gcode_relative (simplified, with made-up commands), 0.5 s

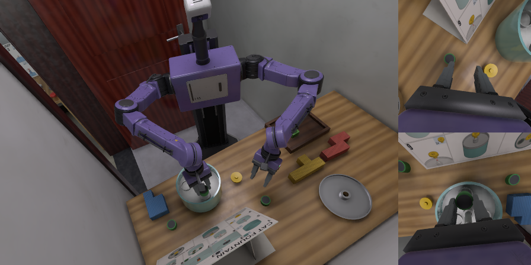R 607 -108 144, 19 7 -98, 35 -94 0, 38. L 605 124 124, 29 -31 -91, -73 -68 0, 48. Base. Camera 976 -56 983, -61 -3 -79, 14 98 -14

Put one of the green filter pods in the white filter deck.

T1 G91 G1 X0.2 Y-1.1 Z-13.2 A0.0 B0.0 C0.0 S32.5
